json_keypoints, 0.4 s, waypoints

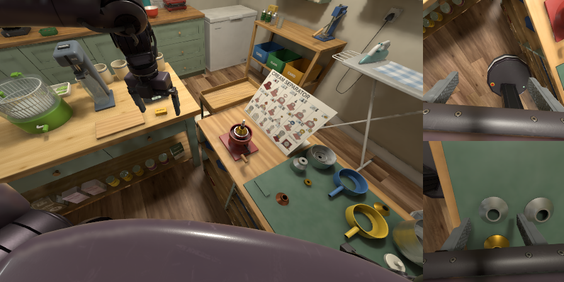R 81 -405 61, 0 0 -100, 57 -82 0, 72. L 461 221 374, 0 0 -100, 0 -100 0, 110. Base. Camera 125 8 692, 58 7 -81, 12 -99 0
{"right": {"points": [80.8, -404.7, 180.9, 54.9, -366.8, 60.8, 107.4, -442.9, 61.0]}, "left": {"points": [461.6, 220.9, 493.9, 461.3, 156.0, 373.8, 461.3, 286.0, 373.9]}, "base": [0.0, 0.0, 0.000]}

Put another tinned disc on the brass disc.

{"right": {"points": [81.5, -404.3, 141.9, 55.5, -366.4, 21.8, 108.1, -442.5, 22.0]}, "left": {"points": [461.7, 220.8, 493.8, 461.5, 155.8, 373.8, 461.5, 285.8, 373.8]}, "base": [0.0, 0.1, 0.000]}
